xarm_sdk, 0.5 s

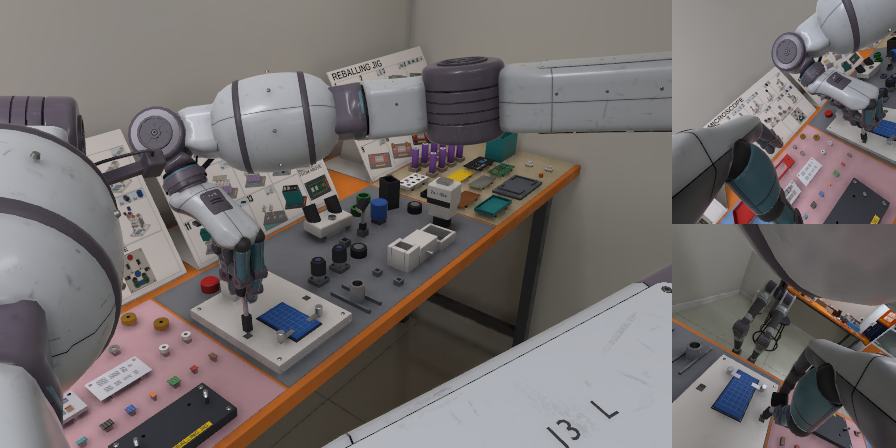R 728 199 111, -6 0 -100, -100 5 6, 6, tips 22 39 153, 24 75 155, 9 56 79. L 726 419 224, 0 0 -100, -94 34 0, 119, tips 22 14 152, 30 -130 154, 6 -130 154. Base. Camera 129 645 608, 59 -66 -47, -75 -66 -2
right.set_servo_cartesian([727.5, 198.6, 111.2, 176.3, -0.1, -92.9])
right.set_gripper_position(45)
right.move_thumb(21.8, 39.1, 152.6)
right.move_index(24.1, 75.4, 154.5)
right.move_middle(9.1, 56.2, 78.6)
left.set_servo_cartesian([726.3, 418.7, 223.8, 179.8, 0.0, -109.7])
left.set_gripper_position(850)
left.move_thumb(21.6, 13.5, 151.9)
left.move_index(29.9, -129.7, 153.6)
left.move_middle(5.8, -130.2, 154.5)
base.move(0.0, 0.0, 0.0)

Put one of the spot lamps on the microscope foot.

right.set_servo_cartesian([726.9, 199.1, 108.8, 176.6, -0.2, -93.5])
right.set_gripper_position(0)
right.move_thumb(23.4, 50.9, 149.6)
right.move_index(25.7, 64.5, 151.1)
right.move_middle(9.1, 56.2, 78.5)
left.set_servo_cartesian([725.5, 419.3, 224.2, 179.8, 0.0, -109.7])
